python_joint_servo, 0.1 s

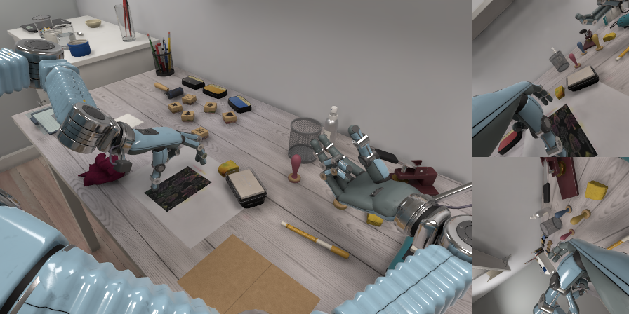R joints 30 57 14 58 135 -90 78, 566 -371 963, 7 72 69, 52 56 -64, 108, tips 16 23 126, 26 155 127, 7 155 127, -9 63 72, -20 61 63. L joints 87 38 -84 131 27 -95 103, 476 -49 808, 1 -1 -100, -99 17 -1, 108, tips 16 -23 126, 26 -155 127, 7 -155 127, -10 -63 71, -21 -60 63. Torso joints 264. Camera 99 -498 1268, 64 48 -60, 58 -81 -3
right.servo_j([0.523, 1.000, 0.241, 1.006, 2.358, -1.574, 1.360])
right.gripper.move(0.108)
right.move_thumb(0.016, 0.023, 0.126)
right.move_index(0.026, 0.155, 0.127)
right.move_middle(0.007, 0.155, 0.127)
right.move_ring(-0.009, 0.063, 0.072)
right.move_little(-0.020, 0.061, 0.063)
left.servo_j([1.518, 0.663, -1.458, 2.293, 0.475, -1.662, 1.801])
left.gripper.move(0.108)
left.move_thumb(0.016, -0.023, 0.126)
left.move_index(0.026, -0.155, 0.127)
left.move_middle(0.007, -0.155, 0.127)
left.move_ring(-0.010, -0.063, 0.071)
left.move_little(-0.021, -0.060, 0.063)
torso.move(0.264)

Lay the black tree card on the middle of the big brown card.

right.servo_j([0.522, 0.999, 0.241, 1.007, 2.358, -1.573, 1.360])
right.move_thumb(0.017, 0.023, 0.126)
right.move_index(0.026, 0.154, 0.127)
right.move_middle(0.007, 0.156, 0.127)
right.move_ring(-0.010, 0.063, 0.072)
left.servo_j([1.510, 0.664, -1.460, 2.302, 0.480, -1.687, 1.810])
left.move_thumb(0.016, -0.022, 0.126)
left.move_index(0.025, -0.155, 0.127)
left.move_little(-0.020, -0.061, 0.063)
